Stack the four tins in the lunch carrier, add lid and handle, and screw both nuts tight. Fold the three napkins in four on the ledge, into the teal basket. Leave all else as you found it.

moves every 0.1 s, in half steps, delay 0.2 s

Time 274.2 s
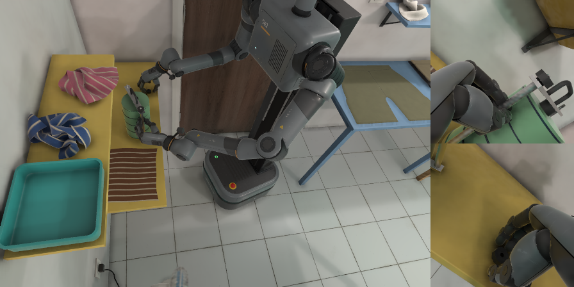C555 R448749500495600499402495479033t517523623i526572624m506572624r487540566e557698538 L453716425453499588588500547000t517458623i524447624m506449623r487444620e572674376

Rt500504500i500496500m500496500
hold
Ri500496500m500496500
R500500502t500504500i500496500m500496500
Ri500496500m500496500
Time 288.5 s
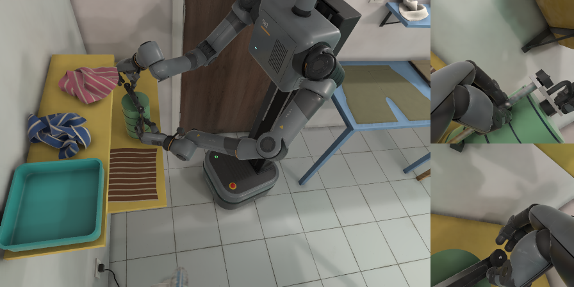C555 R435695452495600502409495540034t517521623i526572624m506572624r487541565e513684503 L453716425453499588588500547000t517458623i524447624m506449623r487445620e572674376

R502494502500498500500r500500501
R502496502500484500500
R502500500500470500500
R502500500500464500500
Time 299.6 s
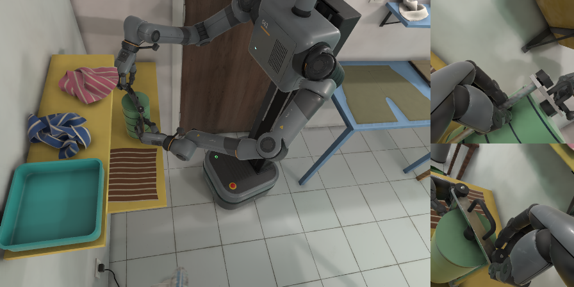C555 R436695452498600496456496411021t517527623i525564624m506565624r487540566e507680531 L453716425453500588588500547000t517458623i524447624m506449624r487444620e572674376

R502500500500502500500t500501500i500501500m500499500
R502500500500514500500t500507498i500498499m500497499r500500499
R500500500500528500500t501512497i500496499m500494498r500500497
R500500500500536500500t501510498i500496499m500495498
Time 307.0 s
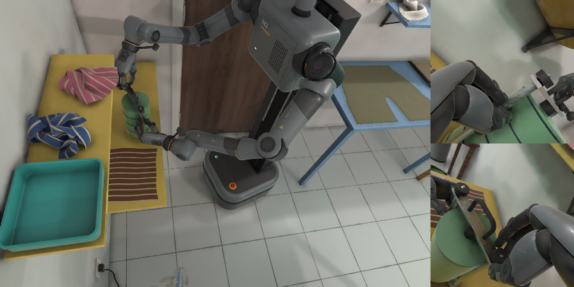C555 R436695452498600496456496410022t517527623i525566624m506566624r487541567e507680531 L453716425453499588588500547000t517458623i524447624m506449624r487445621e572675376

R502500500t500501500i500496500m500501500
R502500500500502500500i500501500m500499500
R502500500500516500500t500506498i500498499m500497498r500500499
R502500500500530500500t501511497i500496498m500494498r500500497
R502498500500536500500t501509498i500496499m500495498
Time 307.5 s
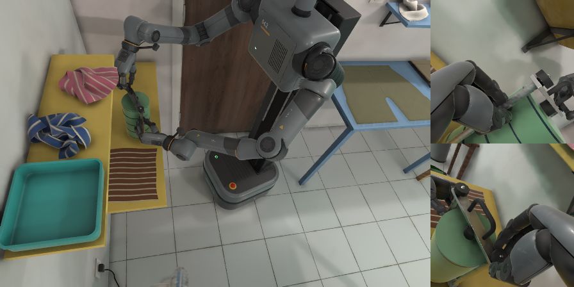C555 R436695452498600496454496411020t517528624i525564625m506565625r487541566e508680531 L453716425453499588588500547000t517458623i524447624m506449624r487445620e572674376

R502498500500536500500t501509498i500495499r500500497
R502498500500538500500r500500497
R500498500500538500500
R500498500500538502500r500500497
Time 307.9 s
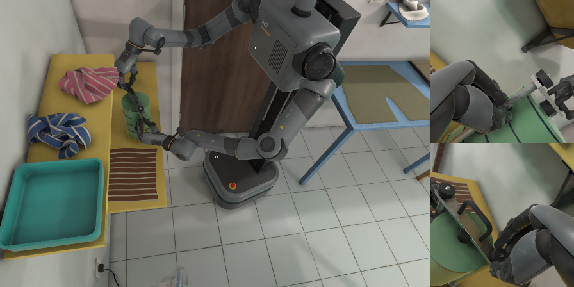C555 R436695452498600497433496426018t517529623i525563624m506564624r487541563e511683529 L453716425453499588588500547000t517459623i524447624m506449624r487445620e572674376

R502498500500536502500
R502498500500536500500r500501497
R500498500502538500500
R500498500502538500500
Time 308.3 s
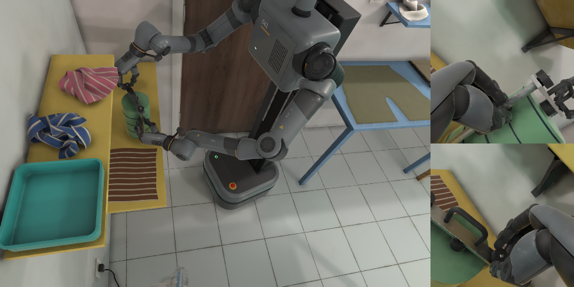C555 R436695452497600497415496448017t517529623i525563624m506564624r487541560e513685525 L453716425453499588588500547000t517459623i524447624m506449624r487445620e572675376

R500498502500536500500r500501498
R500498502500536502500
R500498502500538502500
R500498502500538500500
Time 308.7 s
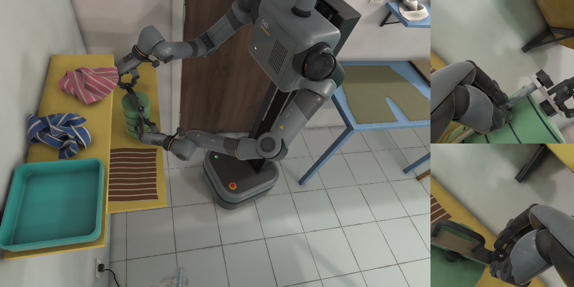C555 R435695452496600499405496470018t517529623i525563624m506563624r487542558e514686521 L453716425453499588588500547000t517459623i524447624m506449624r487445620e572675376

R500498502502538500500t501510498
R502498502502536500500t501512497i500494498m500495498
R502498502500536500500t501513496m500494498
R500498504500538500500t501514496i499493498
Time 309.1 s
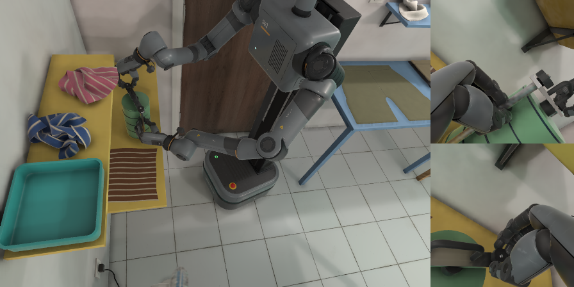C555 R435695452496600500400496498018t517529623i525563624m506563624r486542556e514687515 L453716425453499588588500547000t517459623i524447624m506449624r487445620e572675376

R500498502500538500500
R500498502502538500500
R500498502502534500500e490488475 Lt505477490i498518491r500504498
R500498502500522500500
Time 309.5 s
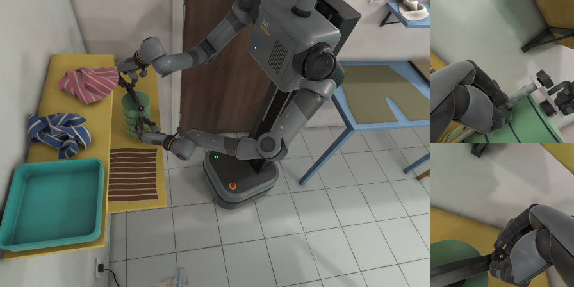C555 R435695452496600501404496529017t517529623i525563624m506563624r486542556e514685506 L453716425453499588588500547000t517459623i524447624m506449623r487445620e572675376

hold
R502498504
hold
Rt501511497i500495498m500496498
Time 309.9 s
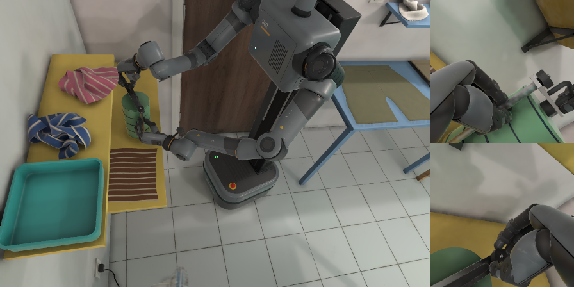C555 R435695452496600502409496541017t517529623i525563624m506562624r486542556e513684504 L453716425453499588588500547000t517459623i524447624m506449623r487445620e572674376

Rt500504499i500498499m500499499
Rt500499500i500501500m500501500
Rt500499500i500501500m500501500
Rt500499500i500502500m500502500
Rt500498500i500502500m500503500
Rt500495500i501506500m500507500r500499502
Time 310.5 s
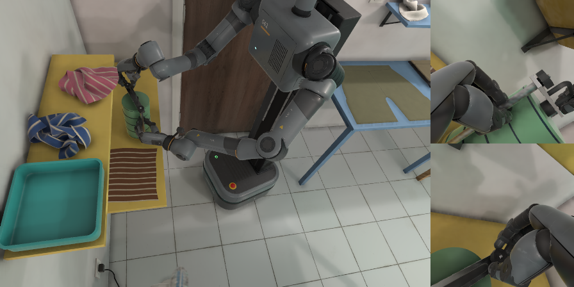C555 R435695453496600502409496541020t517527624i525564624m506563624r486542556e513684504 L453716425453499588588500547000t517459623i524447624m506449623r487445620e572674376

Rt499494500i501507501m500507501r500499505
Rt499496500r500499505
Rt500499500i500502500r500499506
Rm500501500r500499505
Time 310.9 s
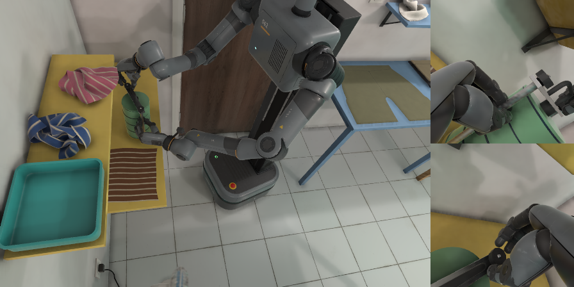C555 R435695453496600502409496541033t517522624i526571625m506571624r487541560e513684505 L453716425453499588588500547000t517459623i524447624m506449623r487445620e572674376

Rr500499504
Ri500501500
R500496500r500500501
R500494500500498500500r500500501
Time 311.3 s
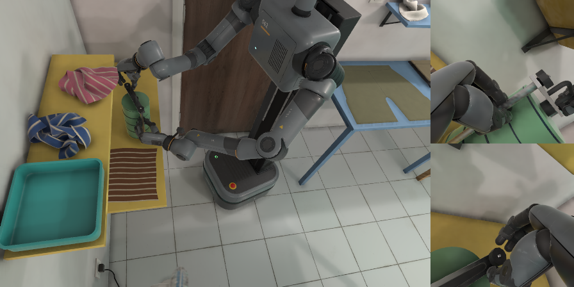C555 R435695453496600502409496541034t517521624i526572625m506572625r487540566e513684505 L453716425453499588588500547000t517459623i524447624m506449623r487445620e572674376

R502496500500484500500
R504498498500470500500
R504498500500464500500
R502500500500462500500
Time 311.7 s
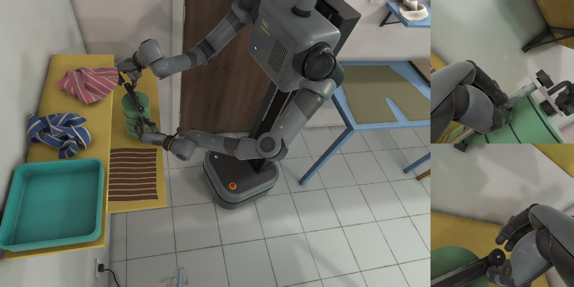C555 R435694453496600502405496530034t517521624i526572625m506572625r487540567e513685507 L453716425453499588588500547000t517459623i524447624m506449623r487445620e572674376

R502500500500464502500
R502500498500464500500
R502498498500462500500
R502498500500462500500
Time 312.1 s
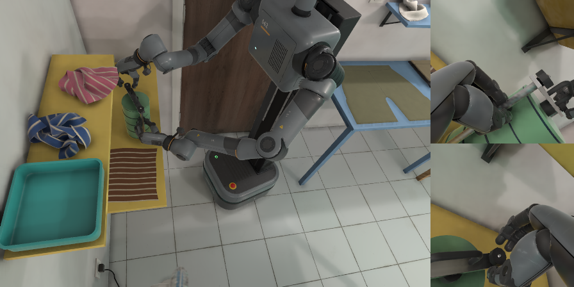C555 R435694453496600501400496507034t517521624i526572625m506572625r487540567e514686512 L453716425453499588588500547000t517459623i524447624m506449623r487445620e572674376

R502498500500462500500
R502498500498464500500
R502498500498464500500e497496532
R502498500500462500500
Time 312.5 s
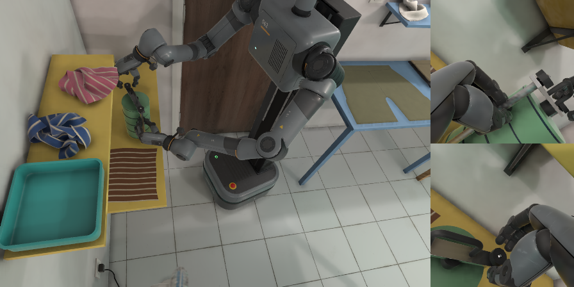C555 R435694452496600499403496475034t517521624i526572625m506572625r487540567e514686520 L453716425453499588588500547000t517459623i524447624m506449623r487445620e572674376

R502498500500462500500
R502500500500464500500
R502500500500464500500
R502498500498464500500
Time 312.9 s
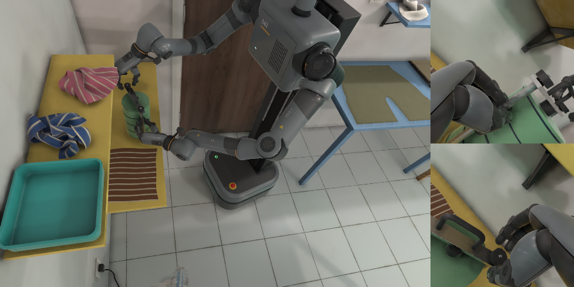C555 R435694452496600499414496449034t517521624i526572625m506572625r487540567e513685526 L453716425453499588588500547000t517459623i524447624m506449623r487445620e572674376

R502498500498464500500
R502500500500464500500
R502500500500462500500
R502500500500462500500
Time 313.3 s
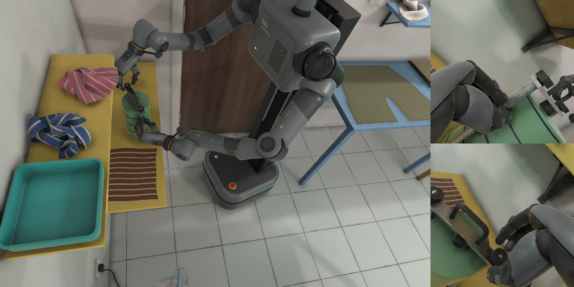C555 R436694452497600497428496430034t517521624i526572625m506572625r487540567e511683529 L453716425453499588588500547000t517459623i524447624m506449623r487445620e572674376

R502500500500464500500
R502500500498466500500
R500500500498478500500
hold
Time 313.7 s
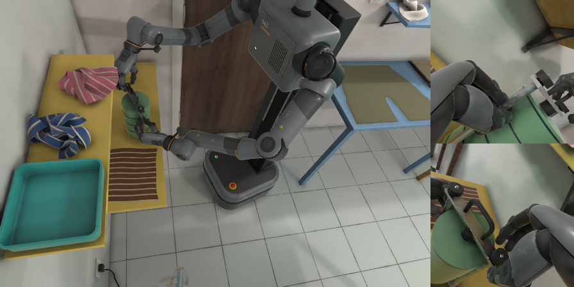C555 R436695452498600496453495412034t517521624i526572625m506572625r487540567e508680532 L453716425453499588588500547000t517459623i524447624m506449623r487445620e572674376

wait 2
Rt500505500i500495500m500495500
R504498498502500498500
Rt500505500i500495500m500495500
Rt500504500i500495500m500495500
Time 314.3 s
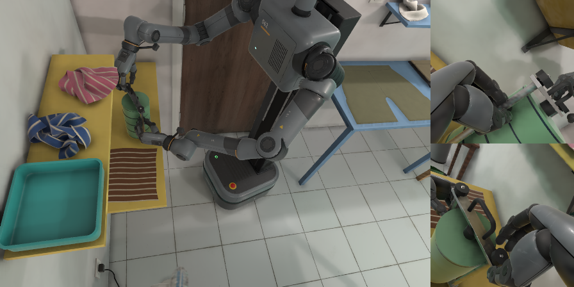C555 R436695452498600496456495410032t517522624i526571625m506571625r487540567e507679532 L453716425453499588588500547000t517459623i524447624m506449623r487445620e572674376

Rt500504500i500495500m500495500
Rt500504500i500495500m500494500
Rt500499500i500495500m500500499
R502500500i499495500m500500499
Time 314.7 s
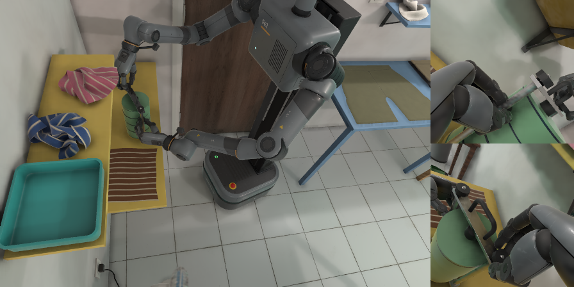C555 R436695452499600497456496410021t517528624i525565625m506565625r487540567e507679531 L453716425453499588588500547000t517459623i524447624m506449623r487445620e572674376

Rt500507498i500498499m500495498r500500499
R502500502500504500500t501513497i500497498m500492498r500500497
R502500502500516500500t501511497i500496498m500493498 Lt506476489i498519491r500504498
R502498500500530502500t501511497i500494498r500500497
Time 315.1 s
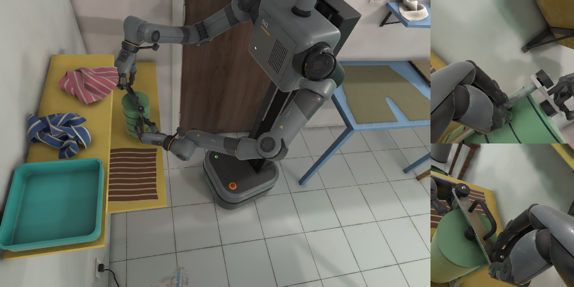C555 R436695452499600497456496410018t517528623i525562625m506564625r487540566e507679531 L453716425453499588588500547000t517459623i524447624m506449623r487445620e572674376

R500498500500536502500m500493497r500500497
R500498500500538500500r500500497
R500498500500538500500t501510498r500500497
R500498500500538500500
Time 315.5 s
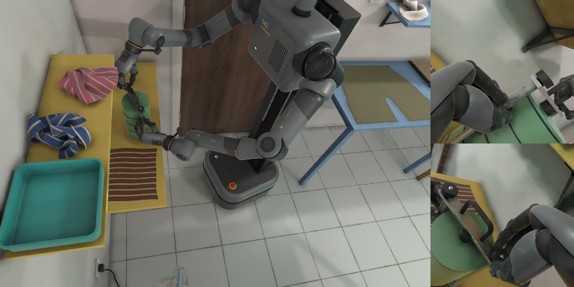C555 R436695452498600497435496424017t517529623i525562624m506564625r487540562e510682530 L453716425453499588588500547000t517458623i524447624m506449623r487445620e572674376

R502498502500538500500m500493498r500501497
R502498502500536502500
R502498502502536502500
R500500500502536500500r500501499
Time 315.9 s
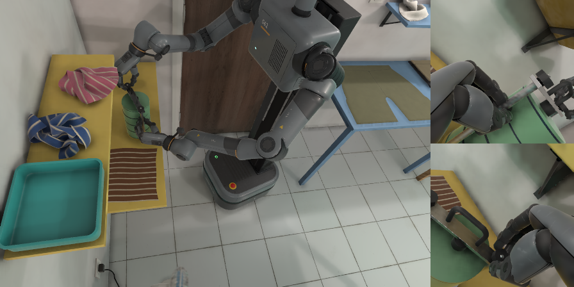C555 R436695452497600497418496442017t517529624i525562624m506564625r487541559e512684528 L453716425453499588588500547000t517459623i524447624m506449623r487445620e572674376

R500500500500538500500
R500498502500538500500
R500498502500538500500t500511497r500501499
R500498502500536500500
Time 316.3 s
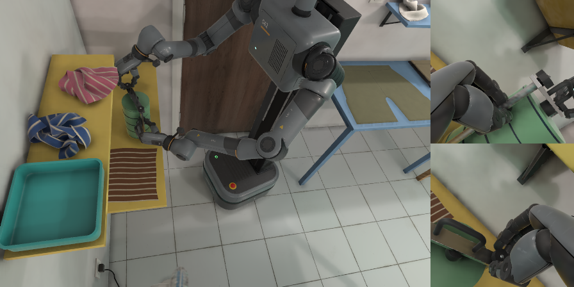C555 R436695452496600499405496470017t518529624i525562624m506563625r487542557e514686522 L453716425453499588588500547000t517459623i524447624m506449623r487445620e572674376

R502498502502536502500t500513496m500493497
R502500502502538502500t500514496i499493498m500492497
R500498502500538500500t500516495m500491496
R500498502500536500500
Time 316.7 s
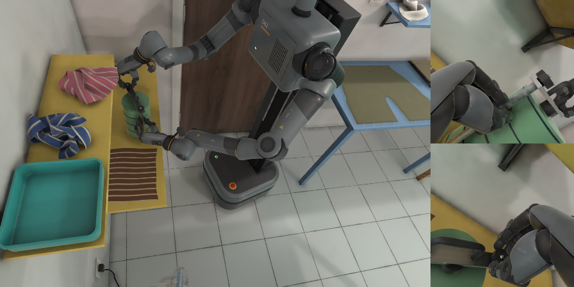C555 R436695452496600500400496494017t517529623i525562624m506563625r486543556e514686517 L453716425453499588588500547000t517459623i524447624m506449623r487445620e572674376

R500498502500536500500
R500498504502538500500
R500498504502538500500
R502498502500534500500
